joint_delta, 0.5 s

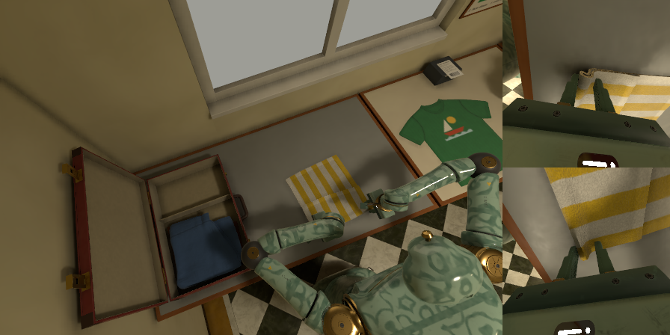R joints 123 38 -110 135 -126 90 -20, 434 -136 28, 16 0 -99, 99 1 16, 31. L joints 104 37 -89 133 113 -112 43, 434 117 31, 16 0 -99, 99 0 16, 28. Torso joints 142. Base. Camera 324 379 1110, 41 -8 -91, -34 -94 -7

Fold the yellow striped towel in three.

R514504514503528511489527 L523500504504534500505530 B500500500
